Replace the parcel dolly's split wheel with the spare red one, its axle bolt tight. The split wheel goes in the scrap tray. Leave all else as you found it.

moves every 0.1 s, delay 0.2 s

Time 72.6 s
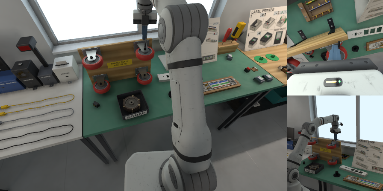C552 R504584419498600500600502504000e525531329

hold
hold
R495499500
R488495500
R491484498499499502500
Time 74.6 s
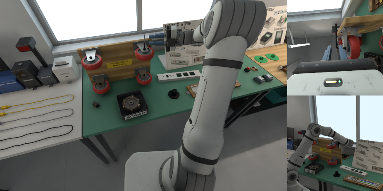C552 R510581408401506508506600500024e551528325

R499500500500500500500
hold
hold
R495500501500493501500
R490501502500488501500
R487503503500491500500
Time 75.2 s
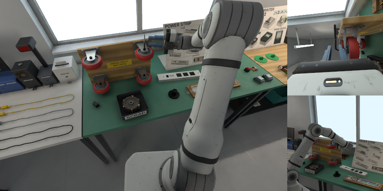C552 R509581408400501510501600500024e551529327

R488500500
R492498499
hold
hold
R501500499500500500476
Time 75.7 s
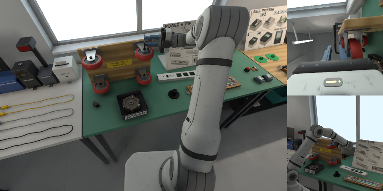C552 R503582409400500499500600500024e549533332

hold
R500500500
hold
hold
hold
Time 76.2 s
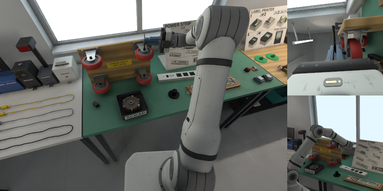C552 R504582409400500499500600500006e549533332

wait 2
R500495501
R500489500
R499481493501500498500
R496479482502500494500
R490487462505498487500
R483500447508495480500
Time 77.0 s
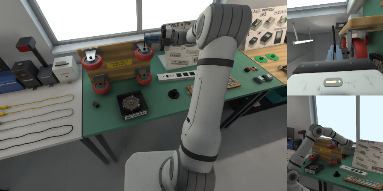C552 R503579408400501499501600500006e549530329

R477514442511491475500
R473525445513487472500
R472529450516484472500
R474529453518481473500
R477528456519479476500
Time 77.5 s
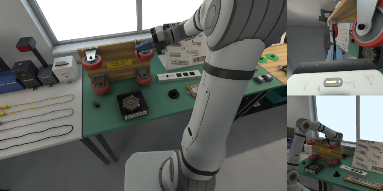C552 R493580382408539491537591519006e541516305

R478528460519477478500
R479529464519475480500
R479530468518473481500
R480532472517472483500
R479535476516471485500
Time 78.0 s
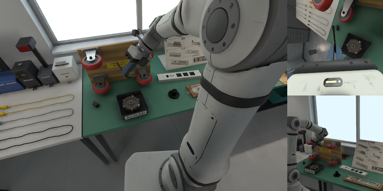C552 R480596359441579482552554566006e534511288

R479538479516470486500
R479540482515469487500
R479542484514468488500
R479544486513468488500
R477546487511468489500
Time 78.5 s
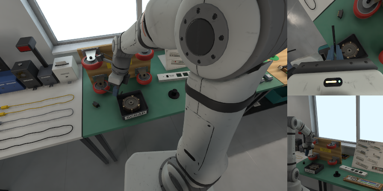C552 R469616346476596487515517597006e526511287

R477547488509470491500
R482542491506478494500
R489535494503488497500
R496529497501495499500
R499525499
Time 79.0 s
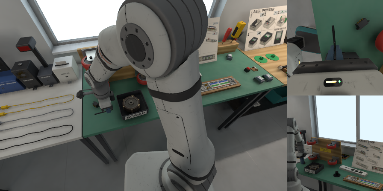C552 R457641340499600499463500593006e508518295

R500515499
hold
hold
hold
hold
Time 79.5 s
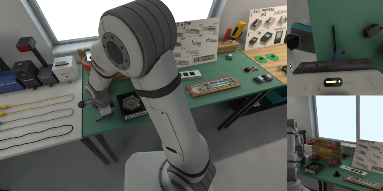C552 R456652339500600500459500591006e501522299

R500502500
R500504500
R500506500
R500505500
R500500500
hold
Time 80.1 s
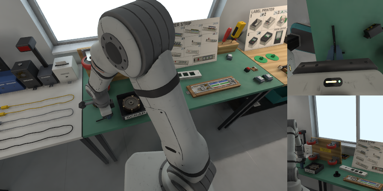C552 R456653339500600500459500591006e500522300

hold
hold
hold
hold
R500500500500500500516
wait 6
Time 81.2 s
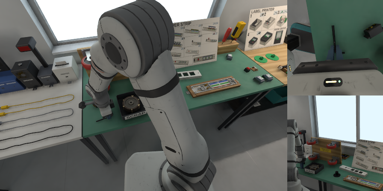C552 R456653339500600500459500591006e500522300

hold
R500499501
R501489500
R501476500500500501538
R504463496504500505500
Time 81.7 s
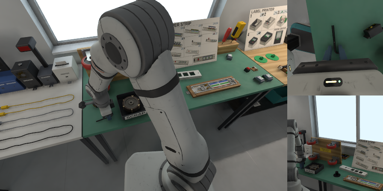C552 R456652339500600500459500591022e500522300

R509454492508500509500
R513450489513500514500
R514452489515500518500
R512462490513500515500
R509473492509500510500
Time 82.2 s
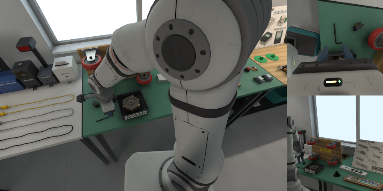C552 R460630335483598515461480590052e518512284

R504485496504500505500
hold
R500500500500500500500
hold
hold
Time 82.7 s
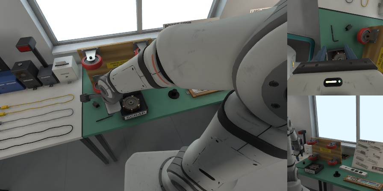C552 R463620333470592525464465587060e536509270

hold
hold
hold
hold
hold
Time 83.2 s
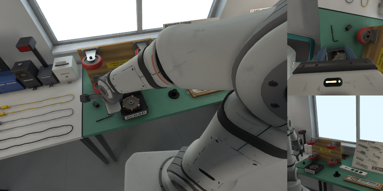C552 R463620333470592525464465587060e536509270

hold
hold
hold
hold
hold
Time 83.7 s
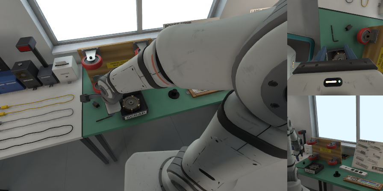C552 R463620333470592525464465587060e536509270

done
